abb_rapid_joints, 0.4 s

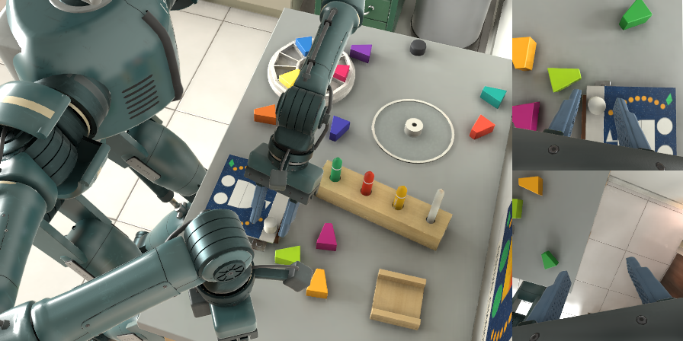R joints 115 74 -94 114 -76 103 9, 382 -344 961, 4 2 -100, 53 -85 1, 72. L joints 89 14 -93 105 92 -62 -10, 353 -104 826, -8 -42 -90, -98 18 1, 42. Torso joints 267. Base. Camera 537 -687 1830, -19 55 -82, 94 33 -1
T_ROB_R: MoveAbsJ [115.4,74.3,-94.5,113.6,-76.1,102.9,8.6], vmax, fine, tool0;
T_ROB_R: g_MoveTo 72.0;
T_ROB_L: MoveAbsJ [88.6,13.8,-93.5,104.8,92.5,-61.7,-10.3], vmax, fine, tool0;
T_ROB_L: g_MoveTo 42.3;
Set_torso [266.6];
Set_base [0.0,0.0,0.0];

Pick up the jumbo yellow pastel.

T_ROB_L: MoveAbsJ [92.2,15.7,-90.2,105.1,94.8,-64.6,-5.3], vmax, fine, tool0;
T_ROB_L: g_MoveTo 37.0;
